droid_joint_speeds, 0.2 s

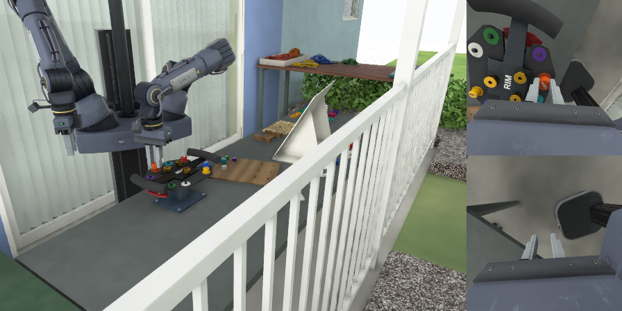R joints -13 12 -22 130 -25 38 117, 321 -262 158, 0 0 -100, -96 28 0, 27. L joints 1 67 50 86 -67 74 21, 476 -33 125, 0 0 -100, -76 -66 0, 20. Torso joints 537. Base. Camera 1524 -305 597, -81 43 -39, 47 88 0

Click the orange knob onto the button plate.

[0.00, 0.00, 0.00, 0.00, 0.00, 0.00, 0.00, 0.76, 0.00, 0.01, -0.01, 0.00, -0.01, -0.02, 0.00, 1.00, 0.000, 0.000, 0.000, 0.00]
